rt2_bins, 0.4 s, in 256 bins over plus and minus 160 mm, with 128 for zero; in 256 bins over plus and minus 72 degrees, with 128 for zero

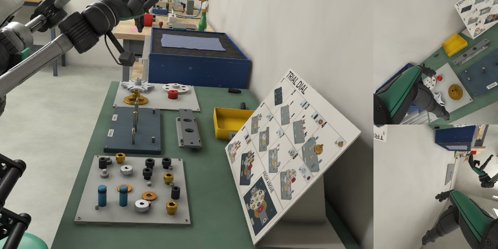R 595 -184 464, 63 14 76, 18 93 -32, 96, tips 15 -12 123, 24 105 124, 6 106 125, -10 40 67, -21 39 60. L 489 271 274, 0 0 -100, -100 0 0, 96, tips 15 12 123, 23 -106 124, 6 -106 125, -10 -40 67, -21 -39 60. Base. Camera 575 -1062 505, 11 91 -40, 99 -8 9

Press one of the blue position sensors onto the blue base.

0 166 99 71 224 179 160 0 128 128 128 128 128 128 128 128 128 128 128 128 128 128 128 128 128 128 128 128 128 0 128 128 128 128 128 128 128 128 128 128 128 128 128 128 128 128 128 128
